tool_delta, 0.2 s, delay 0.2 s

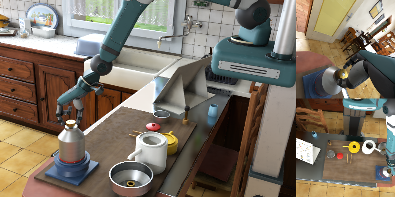R -250 528 993, 0 100 0, -99 0 -16, 23, tips 13 20 124, 17 71 125, 6 45 70. Camera 750, 2 39 92, 100 -6 0

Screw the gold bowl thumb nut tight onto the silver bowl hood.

R499500500500500500483t485513500i515488500m500500500
